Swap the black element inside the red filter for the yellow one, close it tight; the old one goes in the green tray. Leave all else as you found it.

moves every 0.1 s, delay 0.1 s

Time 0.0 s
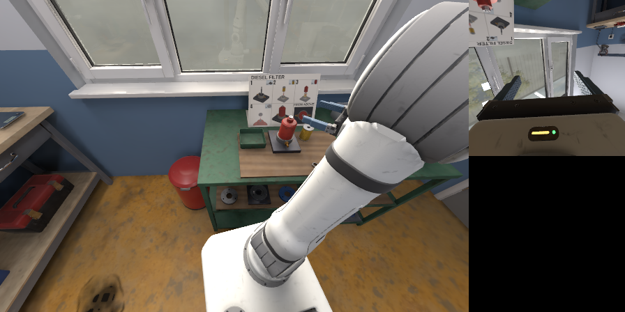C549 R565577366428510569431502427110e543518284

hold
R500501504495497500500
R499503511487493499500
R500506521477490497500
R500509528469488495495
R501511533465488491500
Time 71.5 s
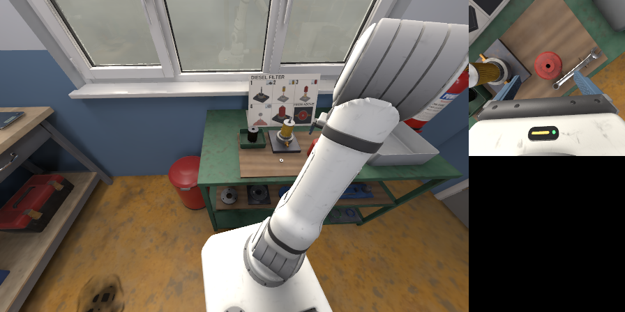C549 R604628386518595527583501445110e549523304

hold
hold
hold
R502512504
R505525508500500500493
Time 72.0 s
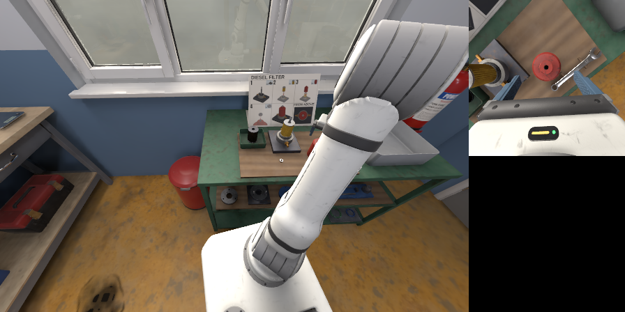C549 R604629387518595527583500444110e550524306

R507534511
R507533510500500500486
R505527507
R504520505
R502510503
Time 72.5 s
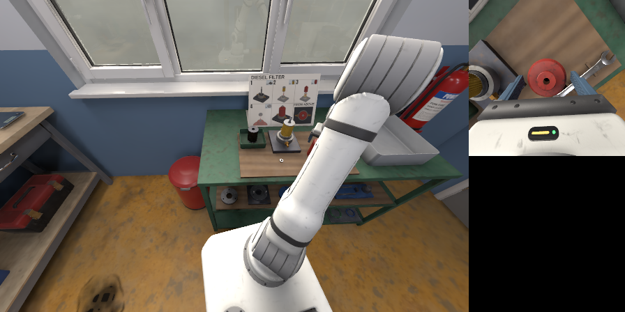C549 R607644391518595527583500444096e556529315

R501503501
hold
R500500500501500500460
R500500500501501500460
R500500500500501500460
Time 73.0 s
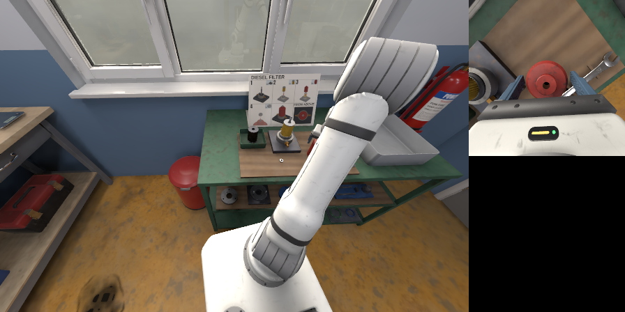C549 R607645391518594527583500444085e557530316

R500499500500500500460
R500500500500500500460
R500500500500500500490
R500500500500500500490
R500500500500500500490
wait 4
R499486500
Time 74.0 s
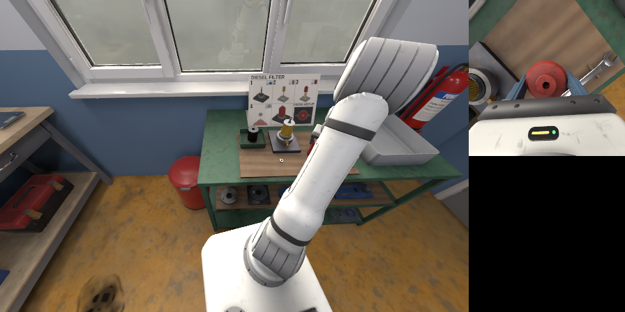C549 R607645391519594527583500444076e557530316

R497472501500499500500
R493455505500498500500
R487449508500497500500
R481446513500495500500
R476448515500494500500
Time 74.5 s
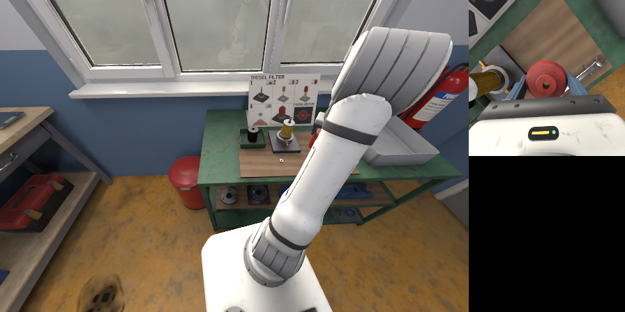C549 R602625394517595527585500447076e550525308

R472451518500493500500
R470454520500493500500
R467456521501492500500
R465458522501491500500
R463463524500491500500
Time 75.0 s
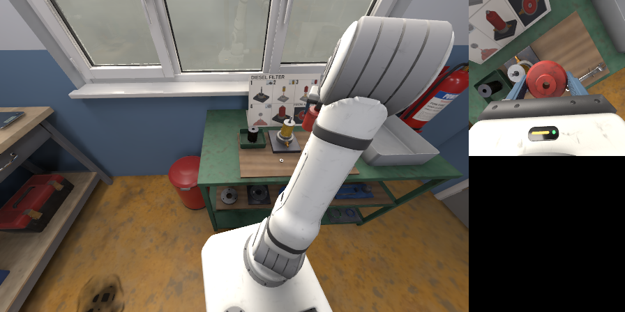C549 R587602404514595530591500459076e542522304

R463469525500491500500
R465481523500492500500
R470492519501493500500
R480505513500495501500
R490511507
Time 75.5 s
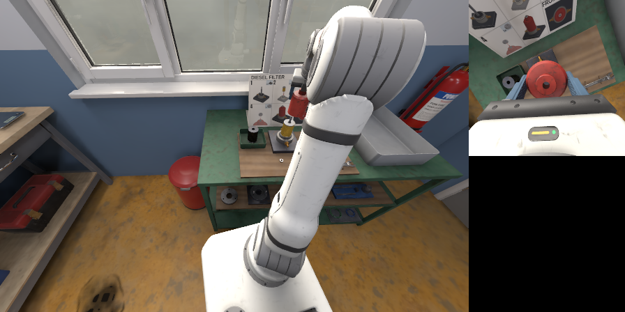C549 R571595414510595531596500471076e539523308

R496509502
hold
hold
hold
R501511500
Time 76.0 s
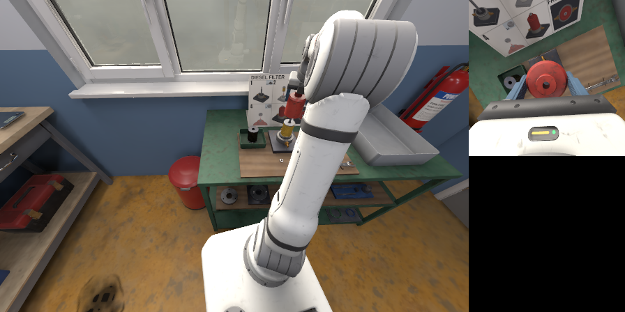C549 R570597415509595531596500472076e539523309

R501524500
R500534499
R500534499
R500534499
R500533500
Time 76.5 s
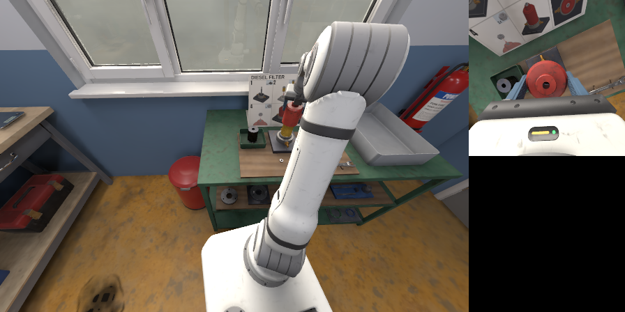C549 R570613415509595531596500472076e541525313

R500528500
R499519499
R500509499
hold
hold
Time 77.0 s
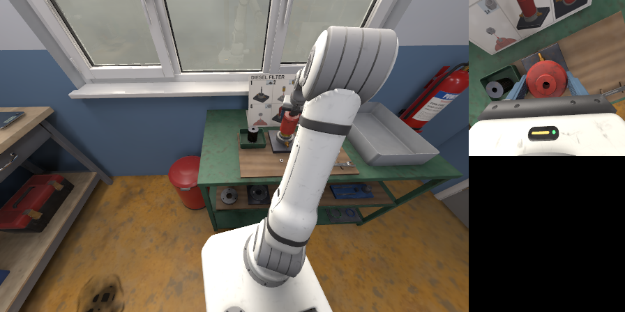C549 R570622415509595531596500472076e541526316

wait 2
R500499500
R500501500
R500503500
R500505499
R500505499
R500505499
